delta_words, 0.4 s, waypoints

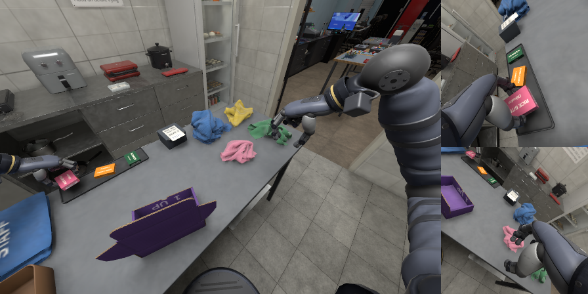R 188 273 313, 0 100 0, -75 0 66, 41, tips 15 19 124, 23 75 125, 6 75 125, -10 41 66, -21 39 59. L -621 500 335, -1 100 0, -58 0 -81, 50, tips 15 -14 125, 24 -80 125, 7 -80 125, -10 -43 56, -22 -42 51. Base. Camera 1419, 0 70 72, 100 0 0

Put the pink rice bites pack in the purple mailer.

R right 0 open 1t501501500i500500500m500500500r500500500l500500500 L right 60 up 47 near 13 cw 6 tipright 1 close 15t501489499i499507499m500506499r500500500l500500500 B500500500
